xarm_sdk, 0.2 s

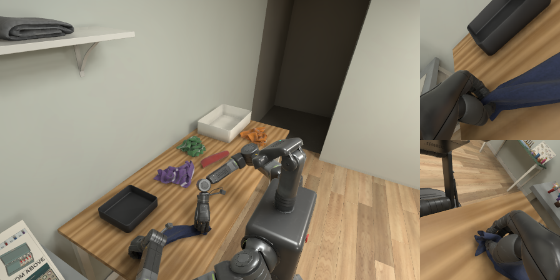R 353 -113 21, -2 3 -100, -52 85 3, 0, tips 15 51 120, 23 61 127, 2 58 126, -13 52 122, -27 53 109. L 522 161 19, 3 0 -100, -100 7 -3, 0, tips 15 -45 121, 16 -60 125, 3 -59 125, -13 -55 122, -28 -56 109. Base. Camera -58 650 1052, 41 -76 -50, -86 -50 5
right.set_servo_cartesian([353.1, -112.7, 20.9, 178.0, 0.1, -148.5])
right.set_gripper_position(0)
right.move_thumb(14.7, 50.6, 119.9)
right.move_index(22.7, 60.9, 126.7)
right.move_middle(2.3, 58.0, 125.5)
right.move_ring(-12.8, 51.6, 121.8)
right.move_little(-27.1, 52.9, 109.0)
left.set_servo_cartesian([521.9, 161.2, 18.6, -178.2, 0.1, -94.2])
left.set_gripper_position(0)
left.move_thumb(14.9, -45.2, 120.9)
left.move_index(16.2, -60.4, 124.5)
left.move_middle(3.1, -58.7, 124.9)
left.move_ring(-12.5, -54.6, 122.0)
left.move_little(-27.7, -55.9, 109.2)
base.move(0.0, 0.0, 0.0)

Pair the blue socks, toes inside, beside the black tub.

right.set_servo_cartesian([354.1, -142.3, 19.9, 178.1, 0.0, -148.5])
right.move_thumb(21.1, 78.1, 101.4)
right.move_index(19.7, 33.5, 114.3)
right.move_middle(4.6, 44.2, 119.0)
right.move_ring(-12.6, 51.9, 121.4)
right.move_little(-27.0, 52.9, 109.0)
left.set_servo_cartesian([522.4, 132.5, 18.4, -178.2, 0.2, -94.2])
left.move_thumb(21.0, -75.7, 101.8)
left.move_index(19.9, -37.8, 115.0)
left.move_middle(4.6, -47.8, 119.4)
left.move_ring(-12.6, -54.9, 122.0)
left.move_little(-27.6, -55.9, 109.2)
base.move(-0.1, 0.0, 0.0)
